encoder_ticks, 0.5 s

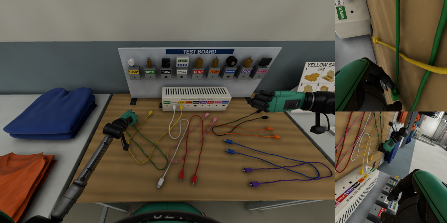R joints 84 93 -97 99 164 -50 -172, 485 -354 242, 87 30 -39, -35 93 -6, 12, tips 15 28 124, 16 66 126, 6 44 74, -10 40 66, -22 39 60. L joints 7 18 -15 96 2 -37 -50, 567 238 14, 61 52 -60, -61 79 6, 15, tips 15 -26 124, 15 -68 125, 7 -44 74, -10 -40 66, -21 -39 59. Torso joints 310. Base. Head 0 43. Camera 109 0 566, 69 0 -73, 0 -100 0
3009,3108,949,3179,3919,1479,87,12,15,28,124,16,66,126,6,44,74,-10,40,66,-22,39,60,2125,2252,1882,3138,2066,1630,1485,15,15,-26,124,15,-68,125,7,-44,74,-10,-40,66,-21,-39,59,310,0,0,2048,2048,2538

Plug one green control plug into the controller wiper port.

3009,3108,949,3179,3919,1479,87,11,16,28,125,15,66,126,6,44,74,-10,40,66,-22,40,59,2125,2253,1882,3135,2067,1633,1485,9,15,-30,124,15,-62,125,6,-44,74,-10,-40,66,-21,-39,59,310,0,0,2048,2048,2538
